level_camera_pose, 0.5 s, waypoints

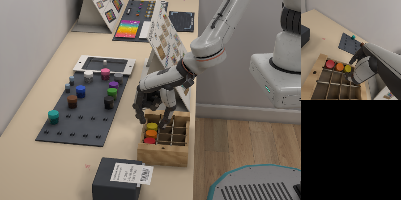R 26 792 1293, -5 100 1, -93 -5 36, 23, tips 21 36 177, 22 98 178, 9 62 103, -14 58 92, -31 57 83. Base. Camera 859, 1 49 87, 100 -2 0
R507698573495600501407495536023t500500500i500500500m500500500r500500500l500500500 B500500500

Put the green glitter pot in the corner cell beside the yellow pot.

R499690586499600507412495547023i499499500m500500502r500499501l501499501
